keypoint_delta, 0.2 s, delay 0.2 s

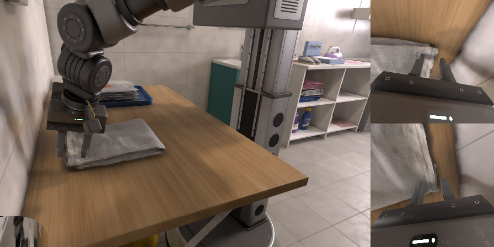R -308 278 617, -8 94 -32, -88 -22 -41, 38. L -247 277 486, -30 94 14, -88 -22 -41, 38. Base. Camera 318, 2 37 93, 100 -5 0

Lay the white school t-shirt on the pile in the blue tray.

R489500495489501494490495495 L489500495489494495488501495 B500500500
